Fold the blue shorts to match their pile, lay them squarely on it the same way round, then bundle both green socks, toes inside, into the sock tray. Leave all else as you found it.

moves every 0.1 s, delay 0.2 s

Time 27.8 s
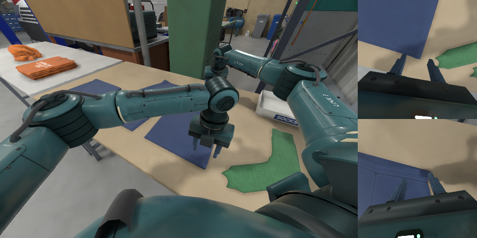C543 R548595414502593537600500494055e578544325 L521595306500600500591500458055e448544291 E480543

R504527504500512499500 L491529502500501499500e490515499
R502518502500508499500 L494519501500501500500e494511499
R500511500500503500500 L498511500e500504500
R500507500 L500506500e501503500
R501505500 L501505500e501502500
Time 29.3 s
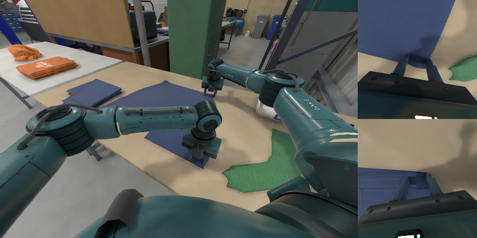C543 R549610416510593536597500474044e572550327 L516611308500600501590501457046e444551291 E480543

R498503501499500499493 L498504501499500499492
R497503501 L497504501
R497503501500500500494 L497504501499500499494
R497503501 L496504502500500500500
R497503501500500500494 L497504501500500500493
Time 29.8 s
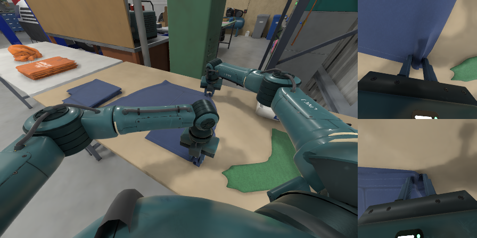C543 R547610417510593536597500474025e570550328 L515611309500600501590500457025e442551291 E480543

R496503501 L496504502
R497503501499500499493 L496504501499500499493
R497503501 L496504502
R497503501500500500494 L496504502499500500493
R497503501500500500494 L496504502500500501494
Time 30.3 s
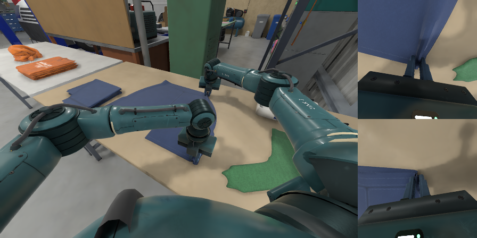C543 R545610417510593536597500474012e568550328 L513611309501600501590500456013e440551291 E480543

R497503502 L496504502500500501495
L496504502500500500495
L497504501500500500495
hold
hold
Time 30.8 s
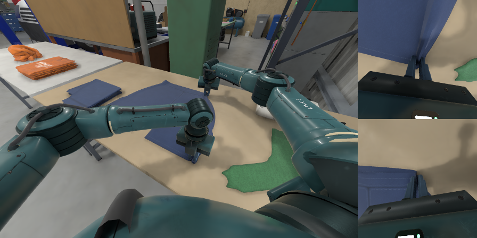C543 R544610417510593536597499474007e567550329 L512611310501600501590500456010e439551291 E480543

hold
R499498500 L498496501
R499493501501500500500 L498489501
R499489501502500500500 L498484501499499500500
R498487501502500500500 L498482501
R498486502 L497482502
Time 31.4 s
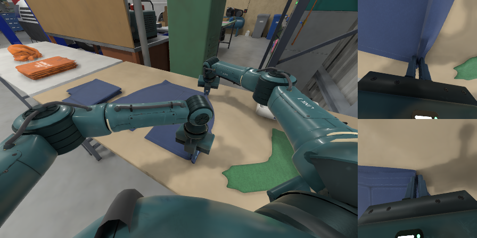C543 R544608417510592537597500474007e567549328 L511608310500600501590500456009e439550291 E480543

R497486502501500500500 L497483502
R496487502502500500500 L497483502
R496487502502500499500 L497482503
R496487503502500499500 L496483503
R495487503 L495484503
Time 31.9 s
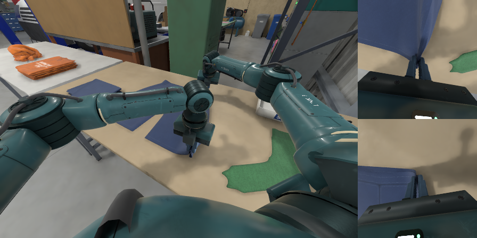C543 R542601418510591540597500474007e568546328 L510598311501600500590500457009e438546291 E480543

R495488503501500500500 L495484503
R495488503502500500500 L494484503499500501500
R494488503 L494484504
R494489503502500499500 L494484504
R493489504 L493484504e496488499
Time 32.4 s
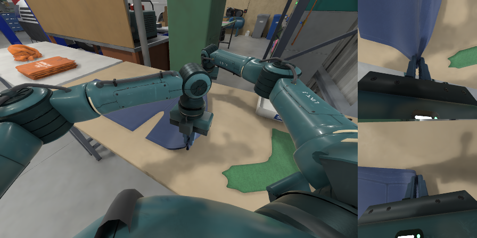C543 R540594420511590542597500474007e566544329 L507589313500600500590500457009e436541291 E480543

R493489504502500500500 L493484505
R493489504502500500500 L492485505
R492491504 L492486505
R491491505501500499500 L491486505
R492491504502500500500 L492487505
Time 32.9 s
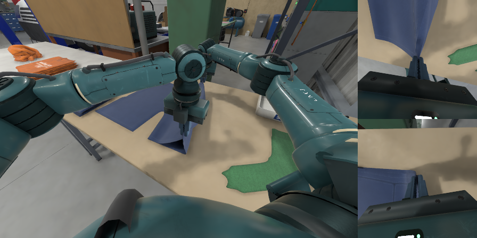C543 R536589422512589545597500474007e563541329 L503581315500600499590500457003e434537290 E480543

R496494502 L495492503
R499498501
hold
L500500500
hold
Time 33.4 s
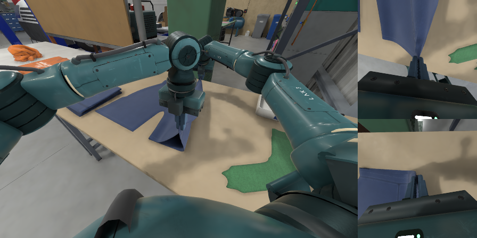C543 R533586423512588546597501474007e559540330 L501577317500600499590500457003e432534290 E480543

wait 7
B501501500
B502503498
B503506496
B505509495
B507512494
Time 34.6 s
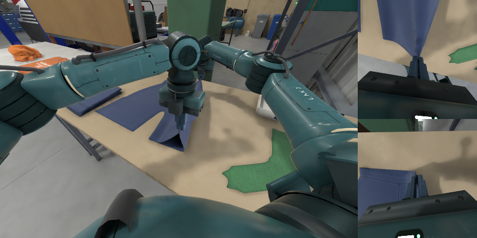C543 R533586423512588546597501474007e559540330 L501577317500600499590500457003e432534290 E480543

B510514492
B511517491
B512520489
B514522488
B516524486
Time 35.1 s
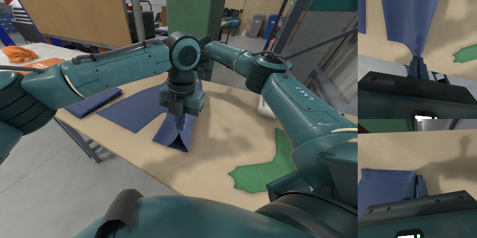C543 R533586423512588546597501474007e559540330 L501577317500600499590500457003e432534290 E480543

B517526485
B518529484
B519531483
B521532482
B522533481
